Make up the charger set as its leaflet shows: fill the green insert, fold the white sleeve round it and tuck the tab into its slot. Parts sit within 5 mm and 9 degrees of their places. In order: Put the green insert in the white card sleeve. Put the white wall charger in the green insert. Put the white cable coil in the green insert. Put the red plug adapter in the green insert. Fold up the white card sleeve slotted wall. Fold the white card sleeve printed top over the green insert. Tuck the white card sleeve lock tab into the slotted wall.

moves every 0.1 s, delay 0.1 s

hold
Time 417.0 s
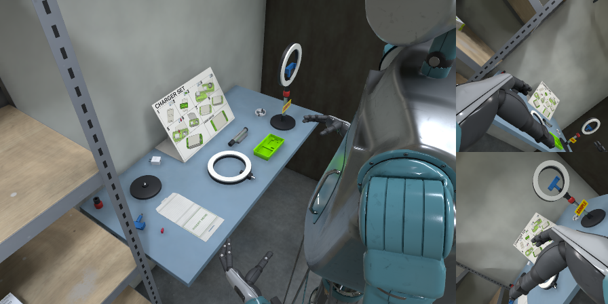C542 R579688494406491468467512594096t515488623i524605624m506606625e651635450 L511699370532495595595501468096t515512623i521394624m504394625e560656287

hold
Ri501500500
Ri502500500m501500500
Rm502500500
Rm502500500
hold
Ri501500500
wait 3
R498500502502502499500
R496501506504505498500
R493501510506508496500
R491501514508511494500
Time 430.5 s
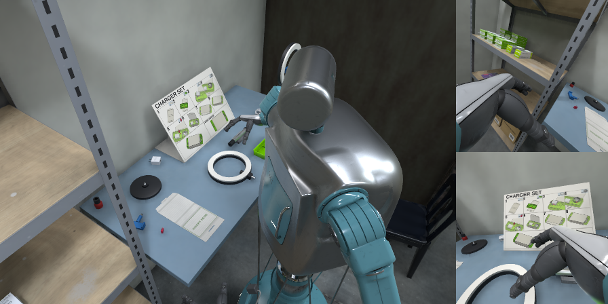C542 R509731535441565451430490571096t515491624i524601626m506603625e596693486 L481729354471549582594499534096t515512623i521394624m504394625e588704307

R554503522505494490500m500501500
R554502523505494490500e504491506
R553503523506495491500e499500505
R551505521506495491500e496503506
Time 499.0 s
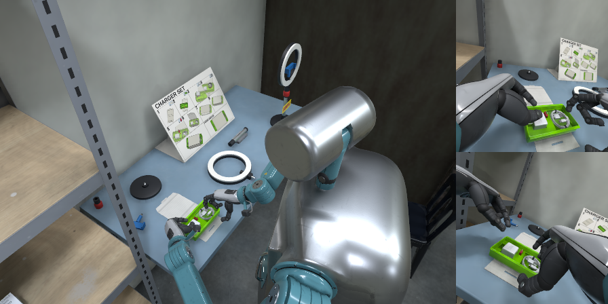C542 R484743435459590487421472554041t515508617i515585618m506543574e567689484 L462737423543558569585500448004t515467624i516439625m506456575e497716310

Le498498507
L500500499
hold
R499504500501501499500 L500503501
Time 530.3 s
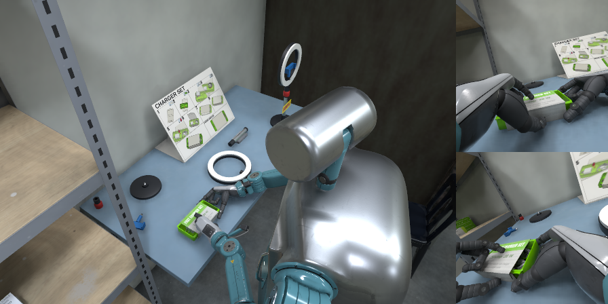C542 R478758451447539425418500558061t516497626i516600626m506545563e586709461 L475753433485570569581549468030t516483624i516420625m507456567e512719322

L499509500498500497500
L499510500498500496500m500500499
L499511500497500495500
L499512500
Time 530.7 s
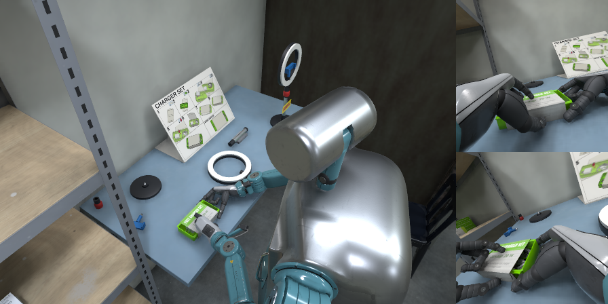C542 R478758451446539425418500558061t516497626i516600626m506545563e586709461 L475754433487571569582547468030t516482624i516418626m507456566e512719321

L500513500497500496500m500500501
L500513499497500496500m500500502
L500512499497500496500m500500503
L501512499497500496500t500495500i499512499
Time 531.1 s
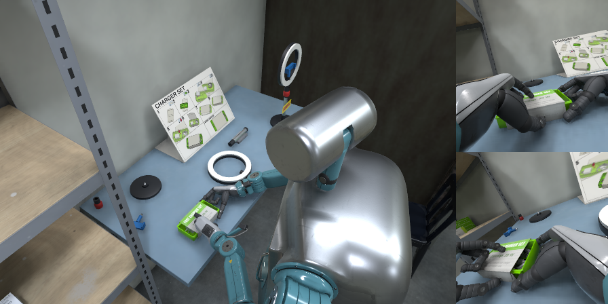C542 R478758451446539425419500558061t516497626i516600626m506545563e586709461 L475754433488572569583545467030t516482624i517416626m507456566e511719321

Lt500494500i499514499
L501512499t500493500i499515499
Lt500492499i499516498m500500499
Li499517498
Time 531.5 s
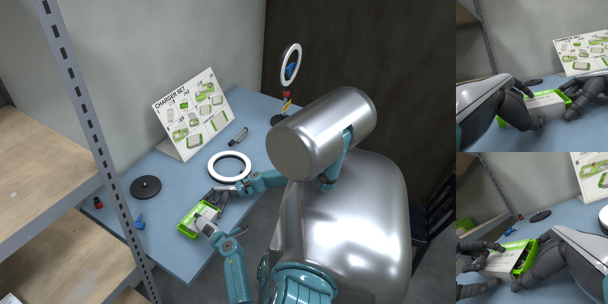C542 R478758451446539425419500558061t516497626i516600626m506545563e586709461 L475754433489572569583544467029t516480624i517416626m507456568e511719321

Lt500491498i499518498m500500498
Lt500490498i499518498m500500498
Lt500493499i499516499m500500497
Lt500496499i499513499
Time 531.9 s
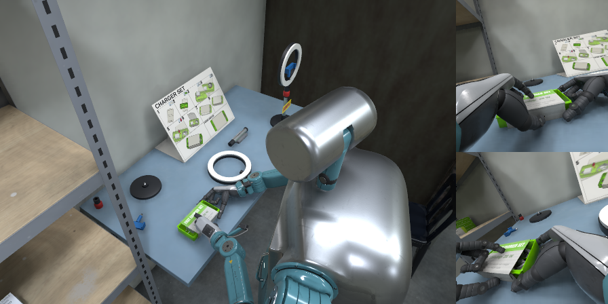C542 R479758451447539425418500558061t516497626i516600626m506545563e586709461 L475754433488572569583545467027t515479624i517417625m507456566e511719321

Lt500498500i499510500m500499498
L500513500497500496500t500499500m500499500
L500513499496500494500t500502500i499507500m500500504
L500513499495500493500t500507500i498504500m500500506
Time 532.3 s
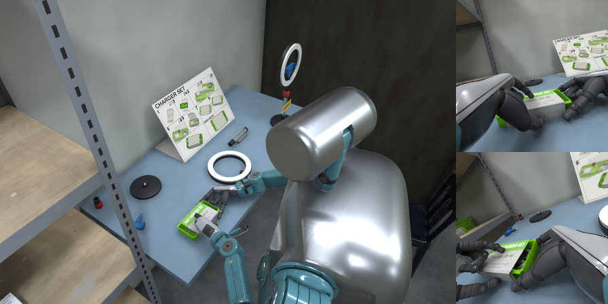C542 R479758451447539425418500558061t516497626i516600626m506545563e586709461 L475754433489572569584544468029t515480624i517416625m507455564e511719321

L500514499495500493500t500508500i498503500m500500506
L501514499496500494500i498505500m500500506
Lt499507500i498506500m500501505
L500513499t499507500i498508500
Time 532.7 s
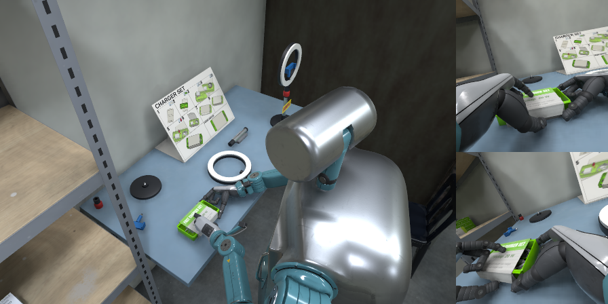C542 R478758451447539425418500558061t516497625i516600626m506545563e586709461 L476754433492574567586539467035t516484624i517412625m507456571e510719321

Lt498508501i497510500
Lt498505501i497507500
Lt499498500i498505500
Lt499494499i498508500m500500498
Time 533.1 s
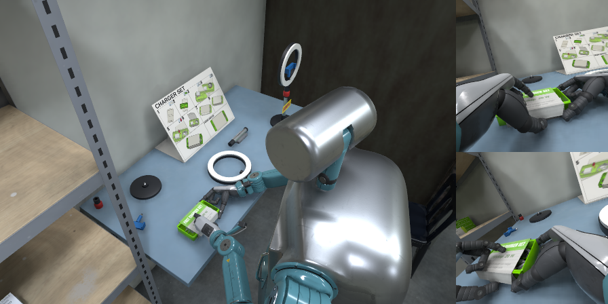C542 R478758451447539425418500558061t516497625i516600626m506545563e586709461 L476754433493574567586539466035t516485624i517413625m507457574e510719321

Lm500500497
L499510499498499499500m500500497
L499507499498500501500t499496500i498510500m500500497
L498504500499500502500t500497500m500500497
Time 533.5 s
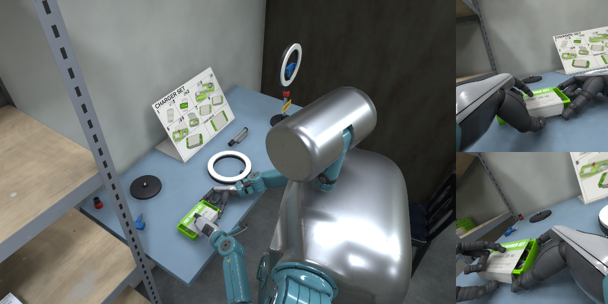C542 R478758451447539425418500558061t516497625i516600626m506545563e586709461 L476754433492574567585540467032t516481624i517412625m507456572e510719321

L499501500500500502500m500500497
L499499500501500503500t500497500i499508500m500500497
L499497500501500504500t500498500i499506500
L499497501i500503500
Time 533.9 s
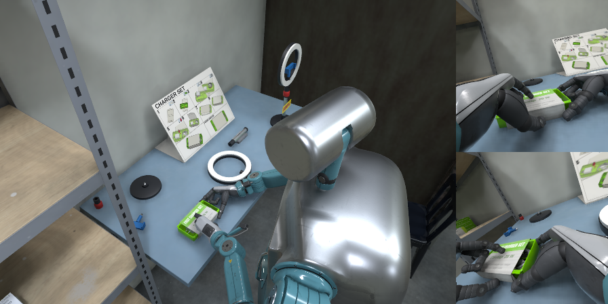C542 R478758451447539425418500558061t516496625i516600626m506545563e586709461 L475754433488572568583545467029t516481624i516418625m507456568e511719321

Lt500498500i500499500m500500501
Lt500507500i500497500m500500506
L500499500t500508500
Lt500507500m500500506
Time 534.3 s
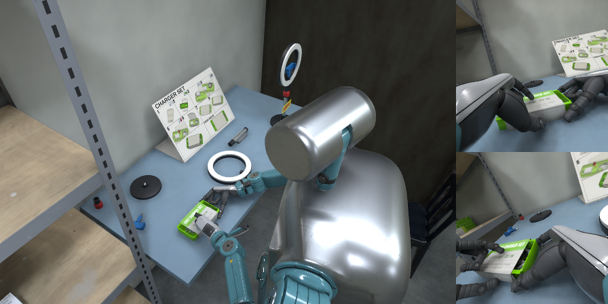C542 R478758451447539425418500558061t516496625i516600626m506545563e586709461 L475753433487572568582546467031t515484624i516420625m507457569e512719321

Lt500503500
R500500500500500500500 L500500500t500499500
hold
hold
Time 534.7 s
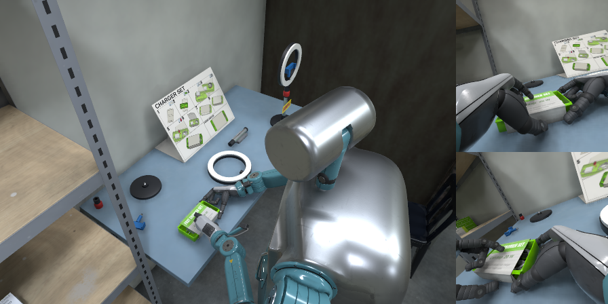C542 R478758450447539424418500557061t516496625i517599626m506545563e586708461 L475753433487572568582546467037t515490624i515418625m507457575e512719321

hold
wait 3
L500501500501499500500
Rt498509501i500490502
hold
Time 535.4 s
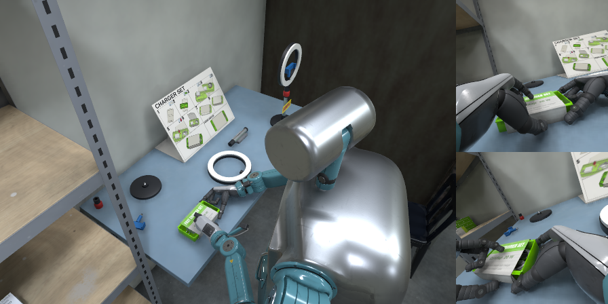C542 R478758450447539424418500557062t515495625i517599626m506545563e586708461 L475753433486571569582547468036t515488624i515418625m507457575e512720321

hold
Rt498512501i500489502 L500498500499500498500i500501500
L500497500498500496500t500492500i500508500m500500498
L499497501498500496500t501481498i501518498m500500497
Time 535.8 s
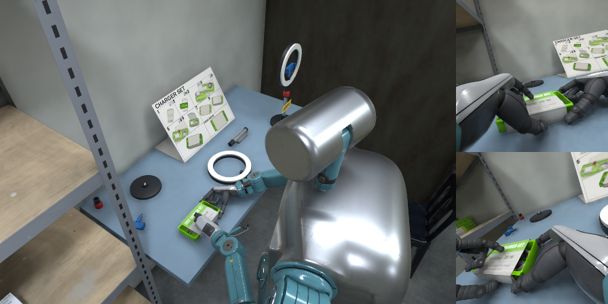C542 R478758450447539424418500557061t515495625i517598626m506545563e586708461 L475752433488572568583545468036t515488624i515419625m507457575e512720321

L498499502t502476496i502522496m500500497
Rt498511501i500487502 L496499502t500501500i500495500m500500501
L495501502i499490501
Lt501504500i498488501
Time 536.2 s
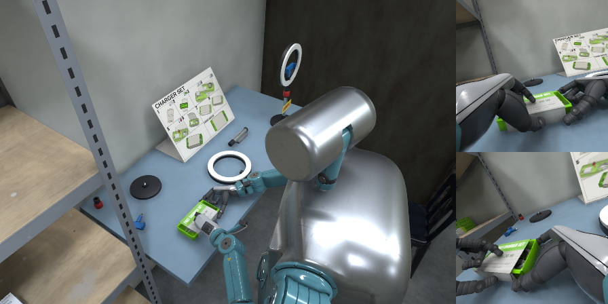C542 R478758451447539425418500558060t516498625i516599626m506545563e586708461 L475752433490573567584542467026t515483624i516428625m507457573e511719321

Li499495500
Li500501500
Lt500498500i500502500
Lt500497500
L502502499502500506500t500496500
L504504499504500511500e510503499
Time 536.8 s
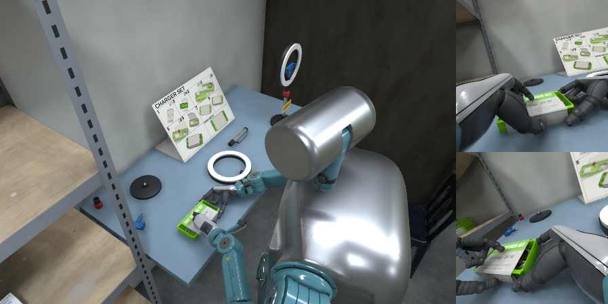C542 R478758451447539425418500558060t516497625i516599626m506545563e586709461 L474752434490573567585542467034t515488624i515422625m507457574e510719322

L502504500504500508500t500495500e503501500
L498501502e495498501
L496499502499500497500t499496500
L497498501497500494500
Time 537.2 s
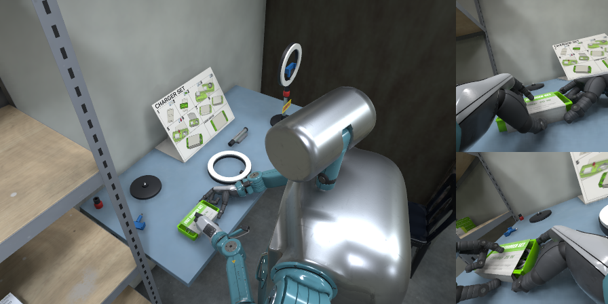C542 R478758451447539425418500558060t516498625i516599626m506545563e586709461 L474753434483569570580552469032t515487624i515422625m507457574e512719321

L496497501497500492500
L497496501497500492500t500494500
L498497501
Lt500493500
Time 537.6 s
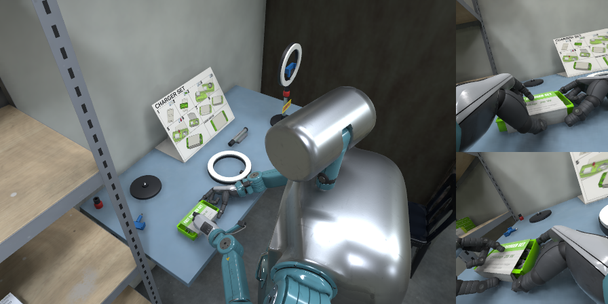C542 R478758451447539425418500558060t516498625i516599626m506545563e586709461 L474752434490573567585542467033t514487625i515422625m507457574e508718321

Lt501493499
hold
Lt501493499
L499498501499500499500
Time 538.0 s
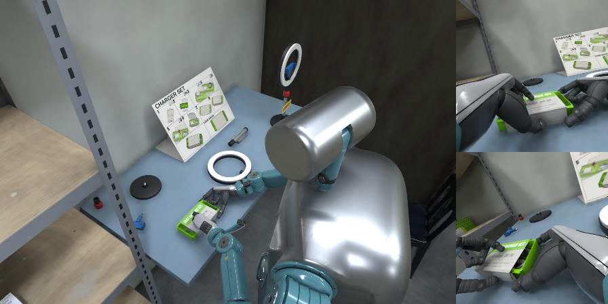C542 R478758451447539425419500558060t516498625i516599626m506545563e586709461 L474752434491574567585541466032t514486624i515422625m507457574e508718321

L499497501499500498500t501493500
hold
hold
L500500500501500502500
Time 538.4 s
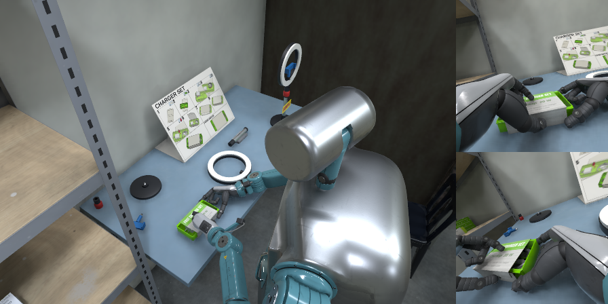C542 R478758451447539425419500558059t516498625i516599626m506545563e586709461 L474751434492575566586539466030t515485625i515422625m507457574e507718322

L501502500502499505500t501494499
L501503500503499506500
L501503500503500506500t501495499
L500503500502500506500
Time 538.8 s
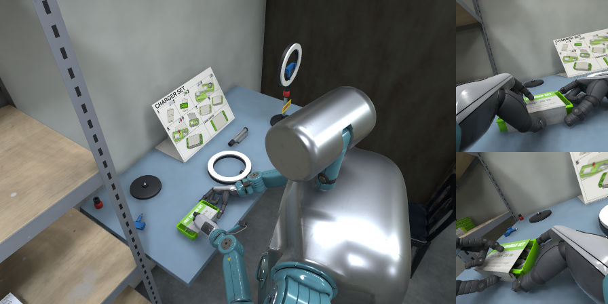C542 R478758451446539425419500558059t516498625i516599626m506545563e586709461 L474752434487572568583545468029t516483624i515422625m507457574e510719321

L500503500502500505500
L500504500502500505500t500497500
L500504501502500504500
Lt499498500
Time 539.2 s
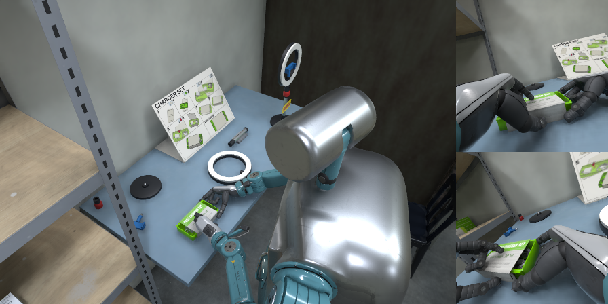C542 R478758451446539425419500558059t516498625i516599626m506545563e586709461 L475753433482569570579552468028t517483624i515422625m507457574e513719321

L498501502499500498500e495499502
L498502502498499496500t498499500e490498501
L497502501498499496500t498499501
Lt499499501
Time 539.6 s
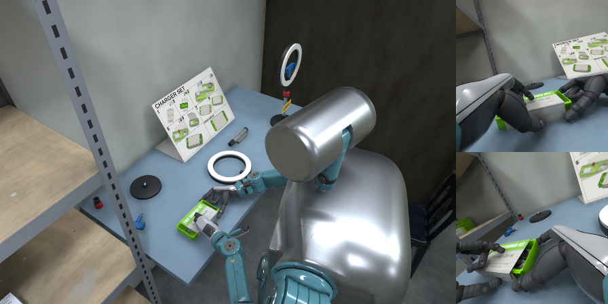C542 R478758451446539425419500558059t516498625i516599626m506545563e586709461 L474753434484570570581550468029t515483624i515421625m507457574e511719322

hold
Lt499499500
Li500501500
Lt499500500
L499505500
L499506500
L499507500
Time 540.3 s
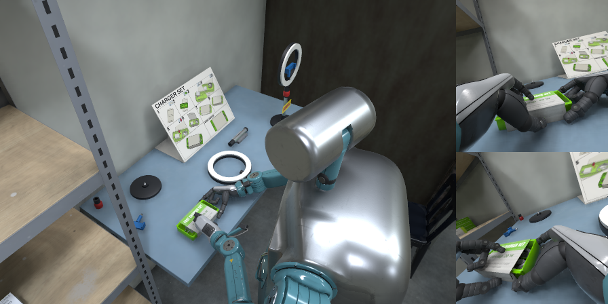C542 R478758451446539425419500558059t516498625i516599626m506545563e586709461 L474753434485571569581549468030t516484625i515421625m507457574e510719322

L499509500499500499500t498501500
L500510499499500498500i499502500
L500511499498499497500t498502500
L501513499498499496500t498503500i499504500
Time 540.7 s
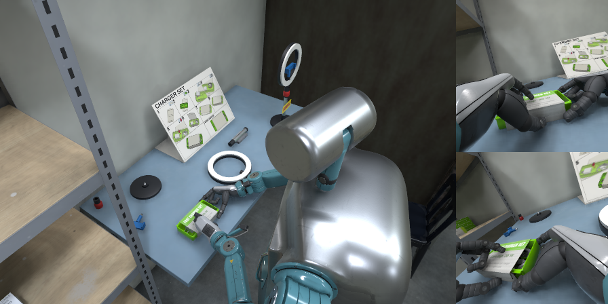C542 R478758451446539425419500558059t516498625i516600626m506545563e586709461 L475753434486570570581548468029t516482624i516419625m507457574e510719322

L501514498497500496500t498504500i499506500
L501515498497500496500t500499500i500505500
L501515498t500495499i500510499m500500498
L501516498497499496500t500494499i500511499m500500497
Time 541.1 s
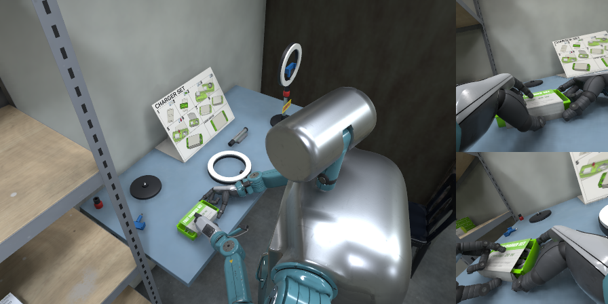C542 R478758451446539425419500558060t516498625i515600625m506545563e586709461 L475754434487571569583546468030t516480624i516415626m507456574e510719321

L500516498t500494499i500513499
Lt500494499i499515499m500500497
Lt500493499i499516499m500500497
Lt500492499i499518499m500500497
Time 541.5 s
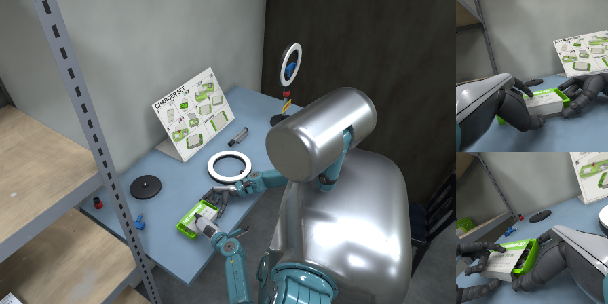C542 R478758451446539425419500558059t516498625i515600625m506545563e586709461 L475754433487571569583546468029t516478623i517413625m507456571e511719321

hold
Lt500491499i499520499m500500497
Lt500490498i499521498m500500497
Lt500489498i499522498m500500497
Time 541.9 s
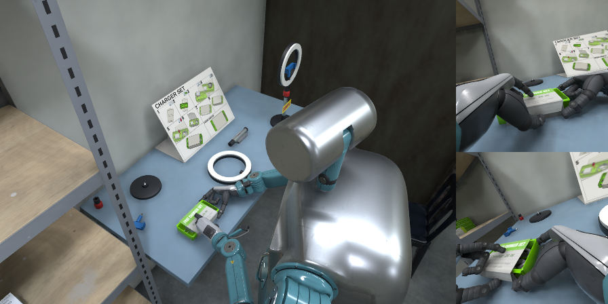C542 R478758451446539425419500558059t516498625i515600625m506545563e586709461 L476755433487571569583546468028t517477624i518413625m507456568e511719321

Lt500490498m500500497
Lt500491498i499519499m500499498
Lt500493499i499518499
Lt499495499i498516499
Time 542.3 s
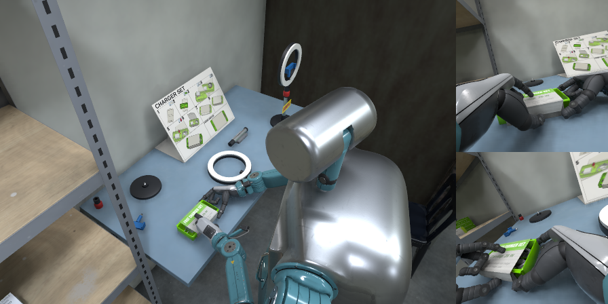C542 R478758451446539425419500558059t516498625i515600625m506545563e586709461 L476754433487571570583547469027t516477624i518414625m507455564e511719321

L498512500m500500499
L498509501497500497500t499496500i498515500
L497506501i498514500
L496504501497500498500t500496500
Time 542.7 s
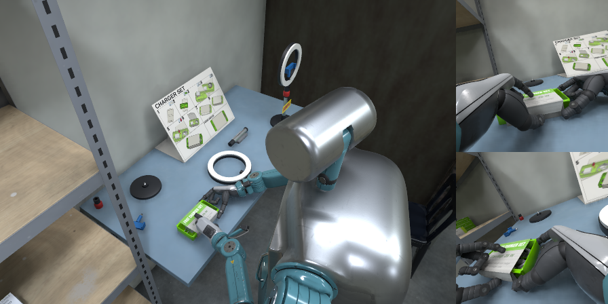C542 R478758451446539425419500558059t516498625i515600625m506545563e586709461 L475754433487571569583547469028t516477624i517414625m507455563e511719321

L496502502498500499500e492497502
L496500502t500496499i499508499e493497502
L496501502499500499500t500497499i499505500m500500501
L497502502t500497499i499503500m500501503
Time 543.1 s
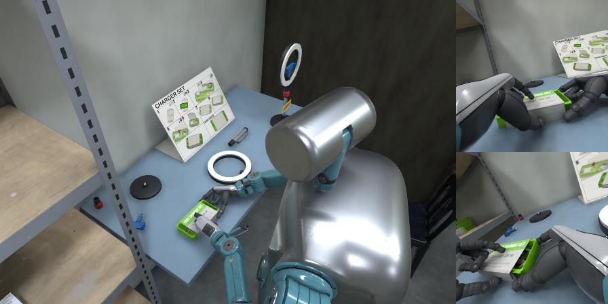C542 R478758451447539425419500558059t516498625i516600625m506545563e586709461 L474753434486571569583547468029t515481625i516420625m507455563e509719321

L498502501500500500500t500497499i499501500m500501504
L498503501i499500500m500501505
L498503501t501497500m500500504
L498502501499500499500m500500504
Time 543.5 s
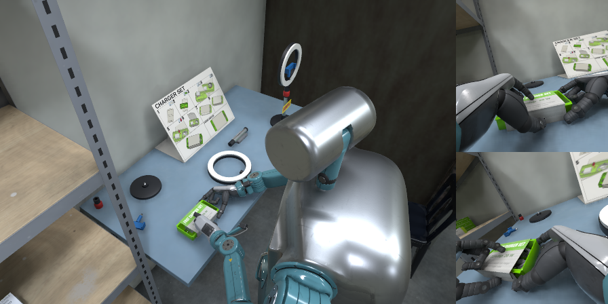C542 R478758451447539425419500558059t516498625i516600625m506545563e586709461 L474753434486571569582547468031t515484624i516421625m507456567e509719322

Lt501494500i500502500m500500502
Lt500492500i500504500m500500499
L499503500t500491499
L499505500500500500500t500492499m500500497
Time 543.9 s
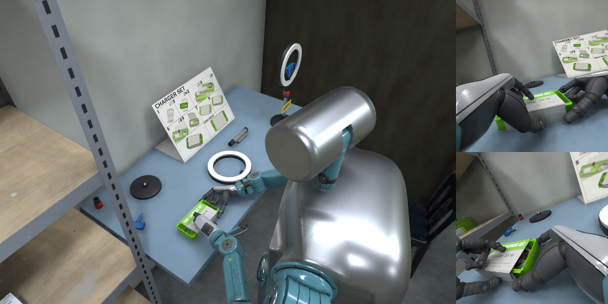C542 R478758451447539425419500558059t516498625i516600625m506545563e586709461 L474753434486571569582547468031t515484624i516420625m507456570e509719322

L500509499500500501500t500493500i500503500
L501510499t500494500
L501511499498499498500
L500512499498499496500i500506499
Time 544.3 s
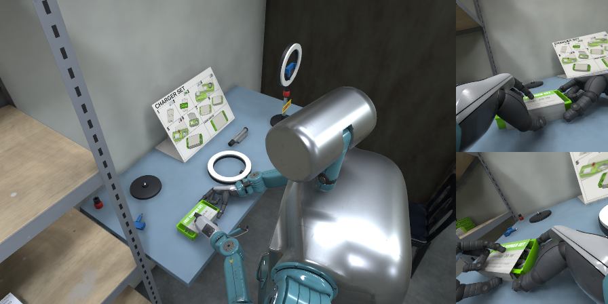C542 R478758451446539425419500558059t516499625i515600625m506545563e586709461 L475754434486570570581548468029t516481624i516418626m507456567e510719322

L500513499498499496500t500495499i500509499
L501514498497500496500t500496499m500500499
L501515498496500495500t500496499
L501515498496500494500t500496500i499513500m500499498
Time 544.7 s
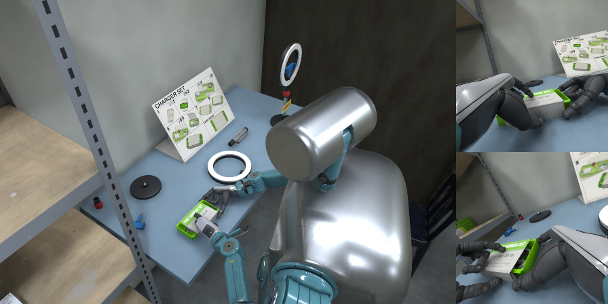C542 R478758451446539425419500558059t516499625i515600625m506545563e586709461 L475754433487571569583546468028t516478624i517414625m507456567e510719321

L501515498496500494500t499495499i498516499m500499498
L501514498496500493500t500494499i498518499
L501514499496500493500t500494499i498519499
Lt500493498i498520499
